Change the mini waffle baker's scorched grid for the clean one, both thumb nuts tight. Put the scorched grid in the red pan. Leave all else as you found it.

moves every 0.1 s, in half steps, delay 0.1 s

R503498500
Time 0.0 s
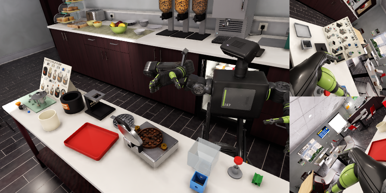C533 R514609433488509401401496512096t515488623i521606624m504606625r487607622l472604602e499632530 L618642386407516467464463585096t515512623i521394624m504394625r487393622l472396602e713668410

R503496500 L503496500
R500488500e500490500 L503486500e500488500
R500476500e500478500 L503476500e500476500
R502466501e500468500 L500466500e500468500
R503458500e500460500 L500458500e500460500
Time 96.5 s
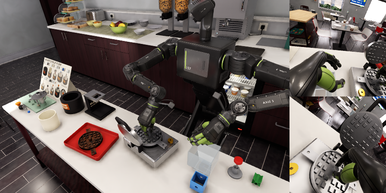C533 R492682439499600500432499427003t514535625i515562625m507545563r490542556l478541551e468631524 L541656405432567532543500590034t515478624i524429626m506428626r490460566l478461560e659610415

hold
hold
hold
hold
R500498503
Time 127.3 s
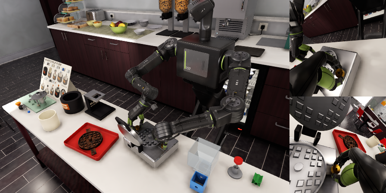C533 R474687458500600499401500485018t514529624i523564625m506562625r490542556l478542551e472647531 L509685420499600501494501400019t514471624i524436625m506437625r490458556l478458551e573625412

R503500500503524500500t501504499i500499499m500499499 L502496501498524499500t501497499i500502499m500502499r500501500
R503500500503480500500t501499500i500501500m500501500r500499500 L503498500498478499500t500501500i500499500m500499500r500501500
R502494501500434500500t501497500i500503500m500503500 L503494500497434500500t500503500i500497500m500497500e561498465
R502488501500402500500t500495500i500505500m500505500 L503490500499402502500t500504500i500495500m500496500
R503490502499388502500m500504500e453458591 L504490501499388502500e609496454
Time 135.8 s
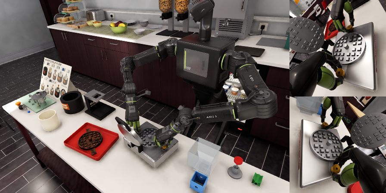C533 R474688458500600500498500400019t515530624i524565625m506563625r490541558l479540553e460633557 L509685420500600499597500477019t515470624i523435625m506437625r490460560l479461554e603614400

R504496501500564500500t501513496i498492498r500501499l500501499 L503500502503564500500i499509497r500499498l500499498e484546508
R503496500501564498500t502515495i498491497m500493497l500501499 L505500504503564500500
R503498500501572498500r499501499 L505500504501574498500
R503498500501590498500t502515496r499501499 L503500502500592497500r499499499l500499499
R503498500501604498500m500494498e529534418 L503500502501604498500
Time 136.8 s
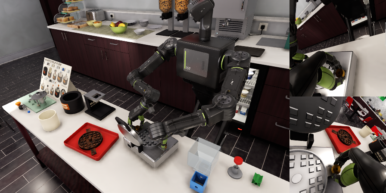C533 R474687457500600499400500501019t513529624i523564625m506563624r490542556l478542551e474649528 L508685420499600501478501402019t515471624i524436625m506438625r490458556l478458551e569623414

R502496501502464501500t501498500i500502500m500502500e480484522 L504496501496466499500t500502500i500498500m500498500r500501501
R502492501502422501500t500496500i500504500m500504500 L506492499497424500500t500503500i500496500m500496500
R502488501500396500500t500496500i500504500m500505500 L504490498497396500500t501504500i500494500m500493500r500501501l501500501e600496452
R503490502500388500500 L503492500499386502500t501504500i500496500m500493500r500500502l501502503e606488457
R502494504497394500500r500499502l500499501 L502494501499392502500t501503500m500495499r500501506e595484468
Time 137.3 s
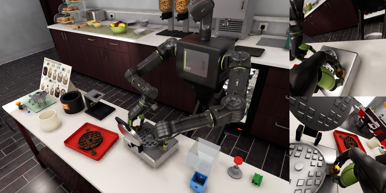C533 R474686457500600501416500446028t514525624i523568625m506567625r490542556l478542551e465641544 L509684420501600499535499406029t514475624i524431625m506431626r490459558l478459552e589622404

R502498504497408500500i500501500m500502500r500499504l500499504 L502498501500408503500m500499499l500501505e571476478
R500496503497420500500i500501500r501497505l500499503e481460543 L502496501499420504500m500501500l500500504
R497496500498428499500i500501500r500499506l501499505 L502496501498426503500r500500502
R497496500498434499500 L502498501499432502500r500500502
R500498500498438499500r500501503l500500503 L502498501500438500500r500500502l501500502e512484497
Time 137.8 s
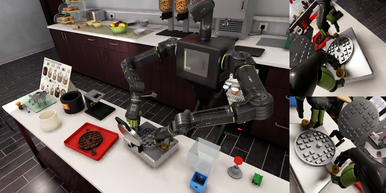C533 R474686458500600501481501402031t514524624i523570625m506570625r490540562l478540555e460632556 L509684420500600499592499461032t515477624i524430625m506430625r490460564l478461558e603614400

R500498500497440500500t501500500r500500502l500500502 L500496503499440502500e511502499
R497496500497438500500r500500502l500500502 L500496503499436502500
R499498502500434500500r500500502 L500496503499432502500r500500501
R500498500499430502500 L499496502499430502500
R503498500499424502500 L500496500499424502500
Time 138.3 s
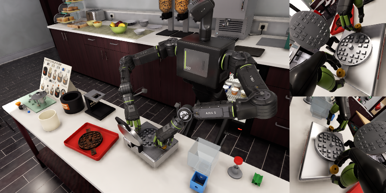C533 R474686458500600500541501409031t515524624i523570625m506570625r490540565l478540559e460630552 L509683420501600500598499521032t515477624i524430625m506430625r490460566l479461560e603617401

R502500501500414500500l501499501 L500498500499412502500
R502500501500404500500 L499498502499404502500e432526518
R503506500499396502500 L499502504499396502500
R503510500499394502500t500505500i500496500m500496500 L500506503497392500500t500495500i500504500m500505500e407532536
R504506501499406502500 L502506504498406499500
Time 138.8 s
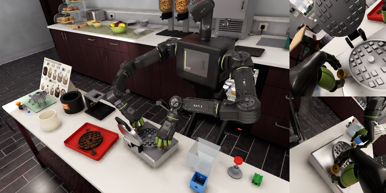C533 R473687458500600500593500464031t515524624i523570625m506570625r490540566l479539560e463631535 L509684420499600501554500584032t515477624i524430625m506430625r490460566l479461560e590624404

R504500501500430503500i500496500 L502500504498432499500t500495500i500504500m500506500
R502496501500476503500t500504500i500496500m500496500 L503498502498476499500t500498500i500504500m500504500
R500496503502524501500t500503499i500498500m501500500 L503498502498524499500t500495499i500502500m500503499r500500499
R499498504502568501500t501509498i499496499m500497499r500500498l500500498e473510566 L503500500501568498500t501490498i500503499m500505498r500500497l500500497e550474473
R500498503502598501500t502515495i499493497m500495497r500500497 L502500501501598498500t500488497i499504499
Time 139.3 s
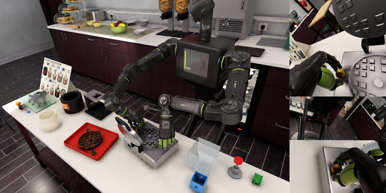C533 R473687457500600500600500497022t514529624i524566626m506565625r490540566l479539560e466631528 L509685420500600500524500597022t515472624i524435625m506436626r490460566l479461560e584626407

R500496503500610500500m499493497l501500497 L502500501501608498500t500488497i499505498m500504498r500500497
R500496503498610499500t503515496i499491498m500492498r500500497l501501497e476502601 L503500500501608498500t500486496i499506498m500505498r500500497l501500498e580470474
R500494503500596497500m500493498r500500497 L503500500503598500500t501485496i499507498m499506498r500500497l501499498
R502494501498582499500l500500498 L503500500503584500500r500500497l501499498e540466488
R504496501498576499500i499490497r500500497l500500498 L504500501503576500500r500500497l500500498e518462494
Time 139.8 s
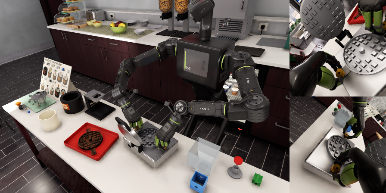C533 R473688458500600501562501421019t515531624i524566626m506565625r490540562l479540556e461632549 L509685420501600500590499543020t516471624i523435625m506436625r490460561l479460556e600619401

R503494502498568499500l500500498e499500530 L504502501502568501500t500486496l500500498
R503494502498560499500 L503502500502560501500r500499497l500500498
R504496501500558500500r500501497l500501498 L503500500501556498500
R504496501500558500500 L503502500501556498500l500499498
R504496501500560500500 L503502500501560498500e489538504
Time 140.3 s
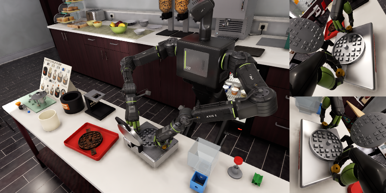C533 R474688458500600501497501400019t514531624i524565625m506564625r490541558l479540553e460633556 L509685420500600500597500477019t516470624i523435625m505436625r491460557l479460553e602612400

R504496501500564500500 L502500501501566498500t499487496r499499499e490570510
R504496501500566500500t504515495r499501499l500501499 L502500501503568500500e478576515
R504498498501574498500 L502502501503576500500
R504500498501592498500 L502502501501592498500r500498499l500499499
R504500498501606498500 L502500501501606498500
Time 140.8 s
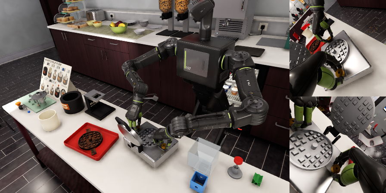C533 R474688458500600500443500418019t515530624i524565625m506564624r490542556l478541551e463638552 L509685420499600500568500427019t516470624i523435625m505437625r490459556l478459551e597625403

R502500497503612500500e539536403 L502500501502612497500
R502500497503602500500 L502500501502602497500
R503500500503582500500 L502498501500582497500e411484544
R503500500503556500500t505517495i498494498r500501500 L502496501498556499500
R503500500503526500500 L502496501498526499500
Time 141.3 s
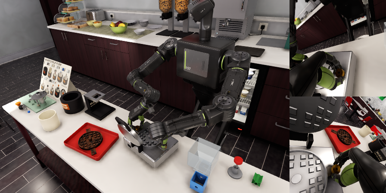C533 R474687457500600499400500502019t514529624i524564625m506563624r490542556l478542551e474648528 L509685420499600500477500403019t515470624i523435625m505436625r490457556l478458550e569624414

hold
hold
R503498500502486501500t504514497i499494499m500496499 L502498501500486500500t499489497i499506498m501505498
R501498498502466501500t501505499i500498500m500499500 L503498502500466500500t500496499i500502499m500502499
R500492500500432500500t499499500i500501500m500501500e465476551 L503494502497432500500t500501500i500499500m500499500
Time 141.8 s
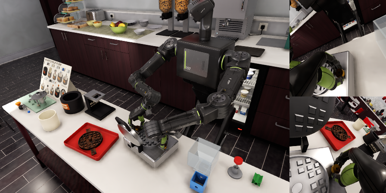C533 R474687458500600500400500505019t515530624i523565625m506563624r490543556l478542551e474648528 L509685420500600500475500403019t515470624i523435625m506436625r490457556l478458550e569624414

R500488500500400500500t499497500i500503500m500503500e452462579 L502490501497402500500t501503500i500496500m499497500e594500452
R502490501499388502500t499496500i500504500m500504500e455460592 L503490502499390502500t501504500i500495500m500495500e607498455
R503492502499388502500i500503500e465460589 L506494502500390503500i500496500e604494463
R502494504499400502500i500501500m500502500e473464573 L503498502500402503500t501503500i500498500
R499496504497412500500t500498500m500502500r500499502l500499501 L502498501500414503500m500499500r500501502l500501501e558470482
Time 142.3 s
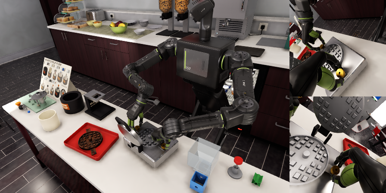C533 R474686457500600500431500428028t515525624i523569625m506567624r490543556l478542551e464640547 L509684420501600499557499418029t514475624i524431625m505431625r490457556l478458550e593624404

R499498504498420499500i500501500m500502500r500497503l501497503e484462536 L502498501500422503500r500502506l501502505
R499496502500428500500m500502501r500498506l501498505 L502496501499428502500r500502505l501503505e529474492
R500498500499432502500r500499504l500499503 L502498504499432502500m501499500r500502504l501502506e522500497
R500498500497434500500r500500503l500500502 L503498502499434502500r500502504l500500503
R497496500498434499500m500501500r500500502l500500502 L502498501499434502500l500500503
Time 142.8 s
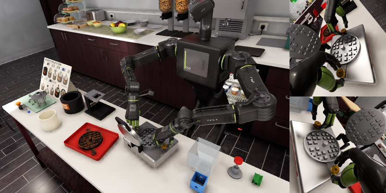C533 R474686458499600501498501400031t515523624i523570625m506570625r490540561l479539555e460631556 L509684420500600500597500478031t515476624i523430625m506430625r490459561l479461556e605618401

R497496500500430500500r500500502 L499496502499430502500r500500502
R500498500499428502500i501500500r500500502 L499496502499426502500r500500502l500500502
R502498501499422502500r500500502l501500502 L499496502499420502500r500499501
R502500501500412500500r500500502 L499498502499410502500r500499501
R503502500500402500500r500500502 L499500502499402502500r500499501e427528521
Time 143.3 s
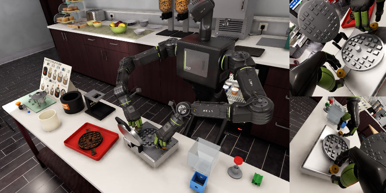C533 R473686458499600501568501427032t515523624i524570625m506571625r490540564l479539558e461631545 L509683420500600500586500552031t515476624i523430625m507429625r490460565l478461559e599626403

R503508500499394502500l500500501 L500504503500394500500
R503508500499394502500t500505500i500495500m500495500 L502506501498394499500t500496500i500503500m500505500
R504504501499410502500 L502504504498410499500e420528539
R504500501500438503500t500505500i500495500m500495500 L502500504498438499500i500503500m500505500
R503498502502486501500t500502500i500499500m500498500 L503498502498486499500t500497500i500503500m500504500
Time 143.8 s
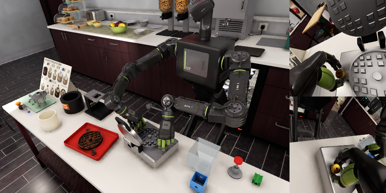C533 R473688457501600499600499508024t515527624i524567626m506566625r490540566l479539559e469630521 L509685420499600501513500599025t515473624i523432625m507433625r490460566l478461559e580633411

R500498503502534501500t501504499i499497499m500499499r500500499 L503498502500534497500t500501500i500503500m499500500
R499498504502576501500t501509497i499495498m500497498r500500497l501501498e470510573 L502500501500576497500i500503500
R499496504502602501500t502514496i499492498m500494498 L502500501501602498500t500498500i500499500m500502499
R499496504500610500500t502515496i499492498m500494498r500500497l501500497 L504498501501608498500t501492498i500501499m500505498r500500499l501500499e586466466
R500494503498606499500t503513496m500493498r500500497l500500498 L504500501501606498500t501486497i499504499m500508498r500500497l501500497
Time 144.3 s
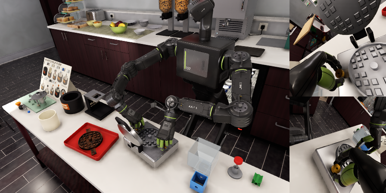C533 R473688457499600501589501455019t514530624i524566625m506565625r490540564l479540558e462632541 L509685420501600500563500578023t515473624i524435625m506435625r490460566l478461559e595627404

R500494503498594499500t503514496i498490497m500492497l500500498 L503498500502594501500t501483495i499507498m500508497e561466482
R502494501498582499500r500500497l500500498 L503498500503582502500r500500497e536460487
R503494502498576499500r500500497l501501498 L502500501503576500500i499508498m500508497r500500497l500500498
R503494502498570499500 L502500501501570498500l501500498
R503494502498564499500r500501497l500501498e503512518 L503500502501564498500r500500497l501499498
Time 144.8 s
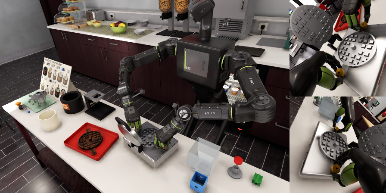C533 R474688458500600501527501404019t515531624i524565625m507564625r490540559l479540554e460630555 L509685420501600500600499506019t516470624i523435625m506437625r490460562l479460556e604618401

R504496501498562499500 L503500502500562500500r500500497l500499498
R504496501500562500500 L503500502502564501500
R504496501500564500500r500501499l500501498 L503500502503566500500r500499497l500500498e482532506
R504496501500566500500 L503500502501566498500e471544510
R504496501501570498500 L503500502501572498500t500486496l500499498
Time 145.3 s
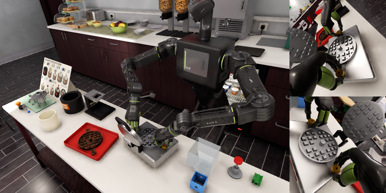C533 R474688458500600500473500404019t514530624i524565625m507564624r490541557l478541552e461635556 L509685420500600500589500454019t516470624i523435625m506437625r491460558l479459553e602619401

R506498499501586498500r499501499 L503500502501586498500
R504498498503602500500e526532419 L503500502501602498500r499499499
R504498498503610500500 L502498501501610498500
R504498498503608500500 L502498501500610500500
R503500500503590500500t503516495i499492498m499495498r500501500 L502496501500592500500
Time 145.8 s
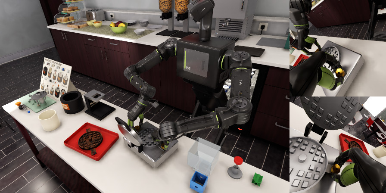C533 R474688458501600499409500458019t514529624i524564625m507563624r490542556l478542551e468644540 L509685420500600500523500403019t515470624i523435625m506437625r490458556l478458551e583625407

R503500500503566500500t503512497i499494499m499496499 L502496501500566497500t500489497i500505499m500505498r500499500
R503498500502524501500t501504499i500498500m500499500e511500473 L504496501498522499500t500496499i500502499m500502499e472490516
R503498500502480501500t500499500i500501500m501501500r500499500 L504496501497480500500t500501500i500499500m500499500r500501500
R502492501502434501500t501497500i500503500m501503500 L504494501497436500500t500503500i500496500m500496500r500501500
R502488501500402500500t500496500i500505500m500505500 L503490500497402500500t501503500i500495500m500496500e594502452
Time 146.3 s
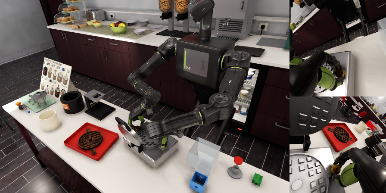C533 R474687457500600500400500490022t513528624i524565625m506564625r490542556l478542551e471646533 L509685420500600500488500401022t514473624i523435625m506436625r490458556l478458551e576625411

R503488502499388502500e453460591 L504490501497386500500i500497500e609496454
R503492505499388502500i500502500m500502500e461458587 L504494501499386502500e604492465
R501496506499402502500t501499500i500501500m500502500r500498503l500499501e474462571 L502496501499400504500t500501500
R498498503497416500500t501499500r500499506l501498505 L500496500499416504500i500501500e559474483
R497498500498424499500i500501500m500502501r500499505l500498504e484462533 L500496500499424502500m500499500r500500501l500500501
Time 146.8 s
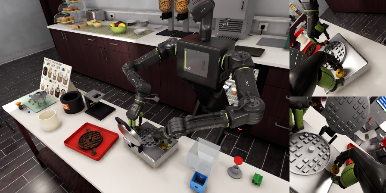C533 R474686458499600500452500412029t514524624i524569625m506569624r490541558l478541551e462636554 L509684420501600500576499435028t515475624i523431625m506432625r490459556l478458551e600621402

R499498502498430499500r500500503l501498504 L502496501499430502500t500501500i500499500m500498500r500500503
R499496502498436499500r500500502l501498503 L503498502500434503500i500499500
R500496500499438502500r500500502l501499503 L502496504500436503500m500499500l500500501e513506500
R500496500499436502500r500500502 L500496503499434502500r500502503l500500503
R500498500500432500500r500500502 L500496500499430502500r500502503l501502505
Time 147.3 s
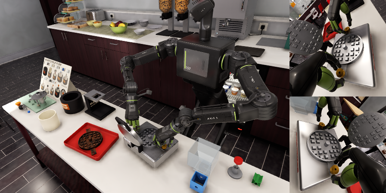C533 R474686458499600500515500401031t514524624i524570625m506570625r490540563l479538558e459629555 L509684420500600500600500493030t515476624i524431625m506430625r490459559l478459553e605619401

R500500500500428500500r500500502l500500501 L499496502499428502500t500501500i500499500r500502503l501501503
R500500500497424500500r500500502 L500496503499424502500m500499500r500500502l500501502
R502500501499414502500l500501501 L499496502499412502500r500500502l500500502e450524511
R502500501499404502500 L499498502499402502500r500500502
R503504500499394502500 L500502503497396500500r500500502
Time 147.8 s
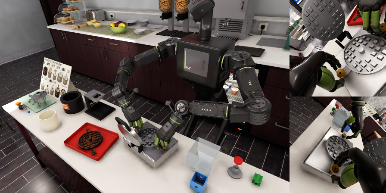C533 R473686458500600500578500438031t514524624i524570625m506570625r490540566l479539559e462631541 L509684420499600501577500564032t515477624i524430625m506430625r490461563l478460558e596626403

R503508500499392502500t501504500i500495500m500495500e535488385 L500506503498392499500t500496500i500503500m500504500r500499502l501501502e405534536
R503504500502406501500 L500506503498406499500
R504500501500430503500i500495500m500495500 L502500504498430499500m500504500
R503498502500476503500t500503501i499500500m500496500 L505498504498476499500t500497500i500503500m500504500
R500498503502524501500t500503501i500501500 L503498502500526497500t500501500m500504500
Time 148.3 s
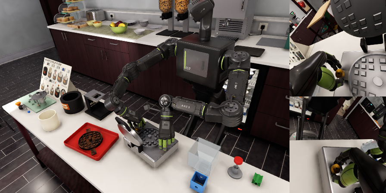C533 R474688457501600499599499514023t515527624i524566626m506565625r490540566l479539559e469629521 L509685420499600500507500600025t515473624i523433625m506433625r490460566l479461560e580633411

R499498504502568501500t500499500i500498500m500499500 L503500500501568498500i500503500e549474470
R499498504502598501500t501505498i500494499m500496498r500500499e464510597 L502500501501598498500i500503500m500499500
R499496504501610498500t502512496i499491498m500493497r500500497l500500497 L503498502501610498500t500494499i500501500m500502499l500500499
R499496504498610499500t502516495i498490497m499491496l501500497 L503498502503608500500t501488497i499503499m500505498r500500497l500500498
R500496503498598499500m499490496r500500497 L503500500502596501500t501482495i499506498m500508497l500500497e563470481
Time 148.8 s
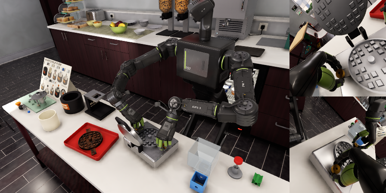C533 R474688458500600501581501441020t515530624i524565626m507565626r490540564l479539558e461631545 L509685420501600500575499566022t515472624i524435625m506435625r490460566l479461559e598625403

R500496503498584499500t501515496i498490497m499489496r500500497l501501498 L502500501502584501500t501485496i499507498r500500497l501500497e538462487
R500494500498576499500l501501498 L502500501503576500500i499508498r500500497
R502494501498568499500r500500497l500500498 L502500501503570500500m500507498r500500497l501499498
R500496503498564499500r500500497l500500498 L503500502500564500500l500500498
R500496503500562500500 L503500502500562500500r500500497l500500498
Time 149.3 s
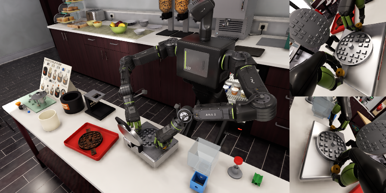C533 R474688458500600500518500402019t515529624i524564625m506564626r490540560l479540554e459629556 L509685420500600500600500497019t516470624i523435625m506437625r490460561l479460555e604616400

R502496504500562500500t501515496i499492498m500491497r500501497l500501498 L503500502501562498500t500487496l500500498
R503496502500564500500m500491496l500501498 L502500504501564498500e482530506
R503498502501566498500m500490496 L502500504501566498500r500499498l500499498
R502498501501568498500i499491497r500501499l500501499 L502500504503570500500
R503498502501580498500t501511497i499494498m500492497l500501499 L503500502501582498500
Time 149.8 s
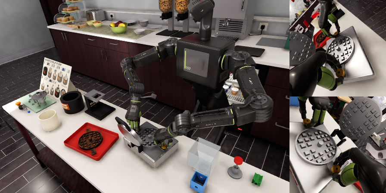C533 R474688458500600500458500409019t514530624i524564626m506564626r490541557l478541552e461635553 L509685420500600500581500441019t516470624i523435625m506437625r491460558l479460553e599622402

R503500502501596498500t501510497r499501499 L503500502501598498500r499499499l500499499
R503500500501606498500t501511497r499501499 L503500502501608498500
R503500500503612500500t502513496i498493498m499491496 L503498502501612498500e389500547
R503500502503598500500t503516495i498493498m499490496r500501499 L503498502501598498500r500498499l500499499
R503500502503576500500t505517495 L503496502498576499500
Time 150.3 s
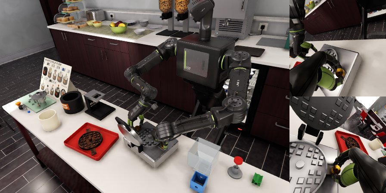C533 R474687457500600499402500481019t512529624i524563625m506564625r490542556l478542551e471646532 L508685420499600501499501400019t515470624i523435625m506437625r490459557l478459552e574625412

R503500502503546500500t506514496i499494498m500492497 L504496501498546499500
Rt507516496i498493498m500491497 L504496501498518499500t500490497i500506498m500505498
R503500502502504501500 Lt500491498i500505498m500504498
Rt507516496i498492498 Lt500489497i499506498m500505498
Rt506514496m499494497
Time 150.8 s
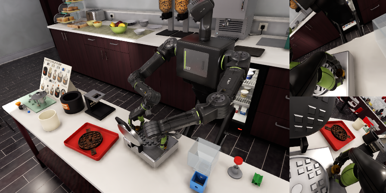C533 R474687457500600500400500509018t512530624i524564625m507562625r490543556l478542551e474647527 L509685420499600500470500405019t515471624i524436625m506437625r490457556l478458551e568624415

Rt503506499i500496499m500497499 Lt500494499i500502500m500502500
Rt500499500i500501500m500501500 Lt501500500i500499500m500499500
Rt500497500i500503500m500503500 Lt500503500i500497500m500497500
Rt500496500i500505500m500505500 Lt500504500i500496500m500496500
Rt501495500i500505500m500507500r500498502l500499501
Rt502496500m500507500r500498506l501498505 Lt500501500i500499500
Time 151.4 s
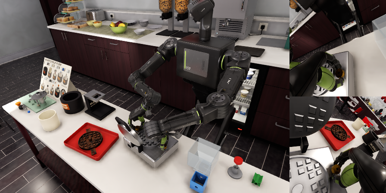C533 R474688457500600500400500509026t512526624i524568625m506566625r490543556l478542551e474647527 L509685420500600500471500404026t514474624i524432625m506434625r490457556l478458551e568624415

Rm500504500r500499505l500498504 Lt500501500m500497500r500501502l500501501
Rt502500500m500501500r500499503l501498504 Li500499500r500503503l501503503
R502498501500490500500r500500505l500499505 L500498503500492500500t501501500r500502506l500501504
R502496501500478500500e485488516 L502498501500478500500m501499500r500501504l501502504
R500496503500452500500r500500504 L503500502500452500500l501501506e543502475
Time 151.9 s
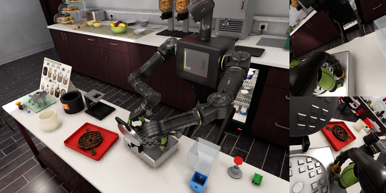C533 R474688457500600500400500501032t515524624i524571626m506571625r490540564l478539558e473646528 L509685420500600500478500402030t515476624i524431625m506430625r490460561l478460555e570624414

R500496503497424500500r500500502 L503500502499424502500r500499504
R500496503497420500500 L504498501499420502500i500499500
R503496502499432502500t500501500i500497500m500498500 L503496502499432502500t500499500i500501500m500502500r500500504e564498471
R502496501499458502500t500510500i500494500m500490500 L502498504500458500500t500491500i500509500m500505500r500501502
R499496502498484499500m500490500l501500500 L502498501502484501500
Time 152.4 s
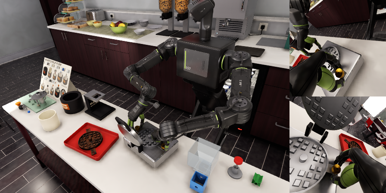C533 R474688458499600500416500446030t515524624i524569626m506570625r490540566l478539559e466642541 L509685420500600499536499407030t515476624i524431625m507431625r490459565l479461559e586625406

Rt500503500i499494500m500495500 Lt500497500i500504500m500505500
Ri499498500 Lm500501500
Rt502513496i499493498m499493497r500500499l500500499 Lt501487496i499506498m499506497r500500498l500499499
Rt503525492i498489496m499488495r500500497l500500497 Lt502475491i498512496m499511495r500500497l500500497
Rt503523493m499489496l501500497 Lt503471489i498515495m499513494
Rm500490496r500500497 Lt502481494i498511497m500509497r500500497l501500497
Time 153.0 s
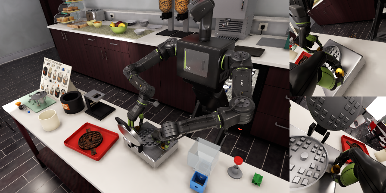C533 R474688457500600500418500443018t514530624i524564625m506563625r490540564l479539558e465641544 L509685420500600500539500408019t515470624i524436625m506435625r490460564l479461558e588625405

R502498501500510500500t503521493i499489497r500500497l501501497 L500498503500510500500t502481494r500500497
R502498501500526500500 L500498503500524500500l501499498
R502500501500552500500t503523491i498488496m500488495r500500497e517512452 L502498501500550500500r500500497l500500498
R502500501501578498500t505526490i498487496m499487494r500500497l500500498 L502496501500578500500
R502500501503578500500t508529488i497486495m499484493l500500498 L502496501498580499500t501480493i498512496r500499497l500500498
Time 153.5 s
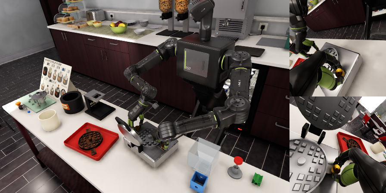C533 R474688457500600499405500469018t511530624i524563625m507564625r490540560l479540554e469644534 L509685420499600500511501401019t516470624i524436625m506436625r490460560l479460554e577625410

R503500502503564500500r500501497 L500496503500564497500t501477492i498513496m500511496l500499498
R502500504502540501500t512530489i497488496l500501499 L502496501500538500500t500480493i498512496m500510496r500499498
Rt513529488l500501499 L503494502500514500500t500478492i497513496m500511496r499499498
R502500504500504500500 Lt500475490i497515495m500512495l500499499
Rt515530488m498483492r499501499l500501499 Lt500473489i497516494m500513494r499499499
